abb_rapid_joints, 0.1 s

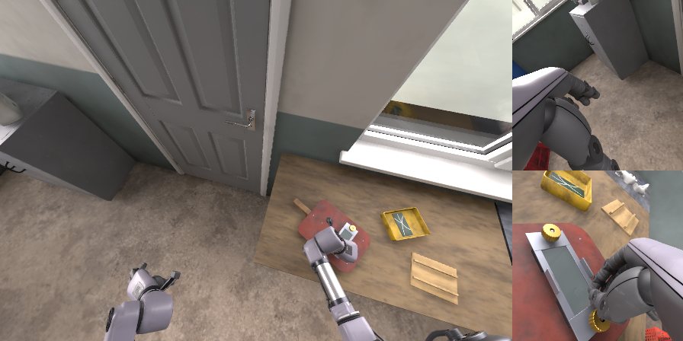R joints -20 1 91 -31 -91 123, 208 -385 56, -1 -1 -100, -47 -88 1, 0, tips 18 51 119, 22 59 124, 5 48 120, -12 43 57, -28 40 51. L joints -32 26 130 164 75 -107, 294 325 179, 13 2 -99, -61 -79 -9, 96, tips 15 12 123, 26 -105 124, 5 -106 125, -16 -106 122, -40 -102 103. Torso joints 659. Base. Head -15 63. Camera 221 -16 952, 44 -12 -89, -26 -97 0
T_ROB_R: MoveAbsJ [-19.9,1.3,90.8,-31.2,-90.7,123.4], vmax, fine, tool0;
T_ROB_R: g_MoveTo 0.0;
T_ROB_R: Set_thumb [18.2,50.6,118.6];
T_ROB_R: Set_index [21.5,59.1,124.1];
T_ROB_R: Set_middle [5.0,48.2,120.0];
T_ROB_R: Set_ring [-11.8,42.8,56.5];
T_ROB_R: Set_little [-27.7,39.9,51.2];
T_ROB_L: MoveAbsJ [-31.7,25.9,129.6,163.9,75.4,-106.8], vmax, fine, tool0;
T_ROB_L: g_MoveTo 96.0;
T_ROB_L: Set_thumb [15.0,12.0,123.1];
T_ROB_L: Set_index [25.9,-105.4,124.4];
T_ROB_L: Set_middle [5.0,-106.2,125.3];
T_ROB_L: Set_ring [-16.1,-106.4,121.7];
T_ROB_L: Set_little [-39.7,-102.0,103.2];
Set_torso [659.3];
Set_base [0.0,0.0,0.0];
Set_head [-14.9,62.9];

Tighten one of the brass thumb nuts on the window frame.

T_ROB_R: MoveAbsJ [-20.5,1.3,93.9,-31.2,-92.9,122.1], vmax, fine, tool0;
T_ROB_R: g_MoveTo 32.2;
T_ROB_R: Set_thumb [15.2,19.6,124.6];
T_ROB_R: Set_index [22.5,75.1,125.1];
T_ROB_R: Set_middle [5.0,74.2,125.0];
T_ROB_R: Set_ring [-11.7,39.8,65.5];
T_ROB_R: Set_little [-27.7,38.9,57.2];
Set_base [-0.1,-0.1,0.0];
